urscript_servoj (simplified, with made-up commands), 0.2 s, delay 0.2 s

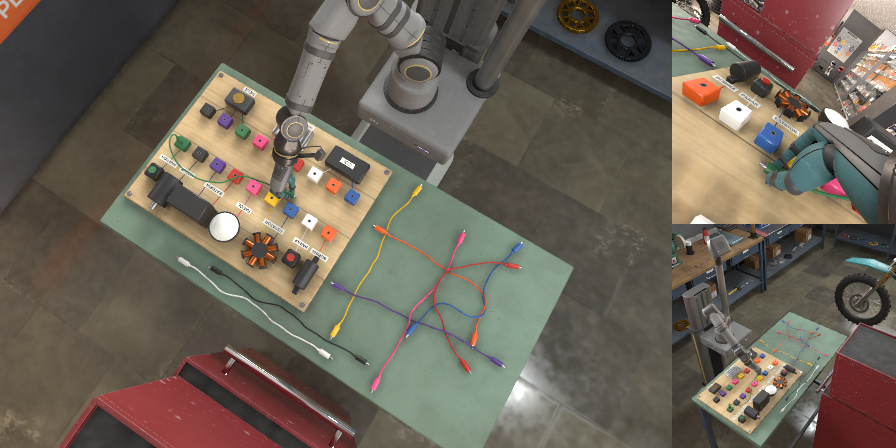R joints -110 -33 -132 118 12 10 -36, 487 -119 13, 2 21 -98, 100 -8 0, 2, tips 13 26 105, 14 45 106, 5 37 56. Torso joints 531. Base. Camera 728 174 1159, -20 -12 -97, -53 85 0
servoj([-1.9253, -0.5721, -2.3039, 2.0509, 0.2077, 0.1707, -0.6225])
rq_move(247)
set_thumb([0.013, 0.026, 0.105])
set_index([0.014, 0.045, 0.106])
set_middle([0.005, 0.037, 0.056])
set_torso([0.531])
set_base([0.000, 0.000, 0.0000])

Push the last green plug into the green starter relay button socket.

servoj([-1.8715, -0.4986, -2.2466, 2.0422, 0.2263, 0.2508, -0.6076])
rq_move(255)
set_thumb([0.015, 0.041, 0.101])
set_index([0.016, 0.031, 0.101])
set_middle([0.005, 0.038, 0.053])
set_base([0.000, 0.000, 0.0003])
